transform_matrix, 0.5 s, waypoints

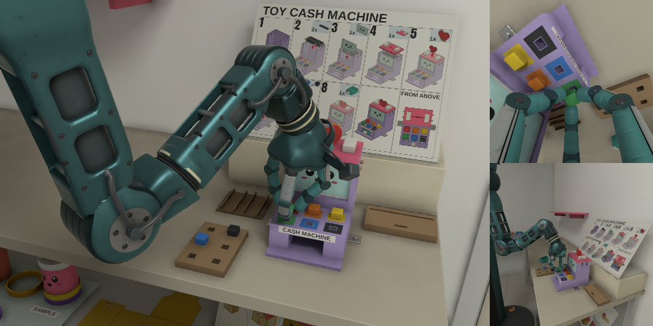R 447 71 81, 2 19 -98, -94 34 4, 17, tips 0 -17 152, 14 8 152, -14 8 152. Base. Camera 31 -450 456, 49 77 -42, 85 -52 3
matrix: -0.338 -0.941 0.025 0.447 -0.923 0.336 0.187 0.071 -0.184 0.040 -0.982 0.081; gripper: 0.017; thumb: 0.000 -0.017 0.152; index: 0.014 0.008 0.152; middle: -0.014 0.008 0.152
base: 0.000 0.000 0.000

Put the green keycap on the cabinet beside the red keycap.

matrix: -0.338 -0.941 0.027 0.446 -0.926 0.337 0.169 0.068 -0.168 0.032 -0.985 0.074; gripper: 0.002; thumb: 0.000 -0.007 0.147; index: 0.002 0.000 0.145; middle: -0.001 -0.002 0.144
base: 0.000 0.000 0.001
